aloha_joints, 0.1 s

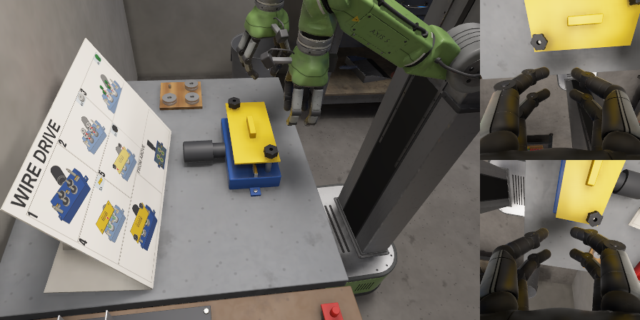R joints -30 -30 82 65 107 163 126, 393 -17 179, 0 0 -100, 98 19 0, 30, tips 18 -23 146, 18 23 146, -18 23 146, -18 -23 146. L joints -10 -55 89 84 108 161 -159, 351 153 179, 0 0 -100, -13 -99 0, 30, tips 18 23 147, 18 -23 146, -18 -23 146, -18 23 146. Torso joints 813. Base. Camera 589 677 635, -15 -66 -74, -98 17 6
[-0.170, -0.965, 1.553, 1.458, 1.893, 2.810, -2.783, 0.24, 0.018, 0.023, 0.147, 0.018, -0.023, 0.146, -0.018, -0.023, 0.146, -0.018, 0.023, 0.146, -0.526, -0.522, 1.440, 1.140, 1.860, 2.844, 2.198, 0.24, 0.018, -0.023, 0.146, 0.018, 0.023, 0.146, -0.018, 0.023, 0.146, -0.018, -0.023, 0.146, 0.813, 0.000, 0.000, 0.000]

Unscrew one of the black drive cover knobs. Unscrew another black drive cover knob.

[-0.177, -0.975, 1.553, 1.471, 1.890, 2.811, -2.779, 0.24, 0.018, 0.022, 0.146, 0.018, -0.023, 0.146, -0.018, -0.023, 0.146, -0.018, 0.023, 0.146, -0.526, -0.537, 1.447, 1.151, 1.858, 2.845, 2.197, 0.24, 0.018, -0.023, 0.146, 0.018, 0.023, 0.146, -0.018, 0.023, 0.146, -0.018, -0.023, 0.146, 0.813, 0.036, 0.026, -0.020]
